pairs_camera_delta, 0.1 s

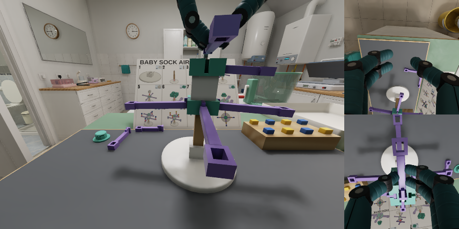R 52 -99 141, -5 94 35, -99 -10 11, 6, tips 0 -12 145, 12 11 146, -12 11 146. L -379 -175 182, -1 94 34, 0 -34 94, 28, tips 0 23 145, 12 -22 146, -12 -22 147. Base. Head 0 20. Camera 210, 0 -94 -34

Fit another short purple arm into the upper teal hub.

R: position x=+1 y=+2 z=+4 rotation rx=+0.5 ry=+0.5 rz=+0.2 grip=-6 thumb thumb_x=+0 thumb_y=+23 thumb_z=-12 index index_x=+0 index_y=-17 index_z=-8 middle middle_x=+0 middle_y=-17 middle_z=-8 | L: position x=+0 y=+0 z=+0 rotation rx=+0.0 ry=+0.1 rz=+0.0 grip=+1 thumb thumb_x=+0 thumb_y=-1 thumb_z=+0 index index_x=+0 index_y=+0 index_z=+0 middle middle_x=+0 middle_y=+1 middle_z=+0 | base forward=+0 left=+0 turn_left=+0.0
